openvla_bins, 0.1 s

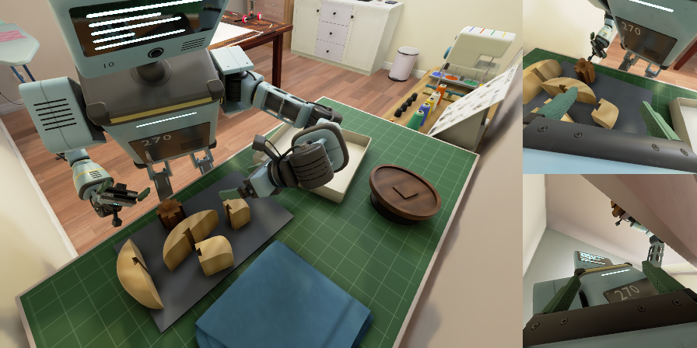R -434 44 779, 70 -38 -60, 70 25 66, 110. L -55 19 599, -73 17 66, 52 -50 70, 110. Base. Camera 1416, -1 -70 -71

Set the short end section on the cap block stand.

128 128 128 128 128 128 255 124 130 129 127 138 131 255 128 128 128
